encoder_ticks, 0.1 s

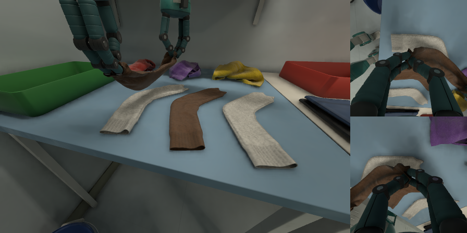R joints 104 56 -69 80 -86 91 -56, 586 -173 127, -1 6 -100, 23 -97 -6, 0, tips 0 -7 146, 12 5 148, -12 6 147. L joints 103 39 -63 107 -96 98 67, 442 0 129, 7 -3 -100, 92 -38 8, 0, tips 0 7 147, 12 -4 148, -12 -6 147. Torso joints 410. Base. Head -20 35. Camera 182 -30 176, 77 -28 -58, -34 -94 0
3229,2682,1263,2954,1074,3080,1409,0,0,-7,146,12,5,148,-12,6,147,3220,2487,1336,3265,961,3162,2806,0,0,7,147,12,-4,148,-12,-6,147,410,0,0,2048,1820,2451

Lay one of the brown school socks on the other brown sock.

3209,2731,1270,2999,1079,3076,1402,0,0,11,136,12,-12,140,-12,-8,141,3230,2443,1327,3254,954,3160,2840,0,0,-12,137,12,11,140,-12,8,140,410,0,0,2048,1821,2451
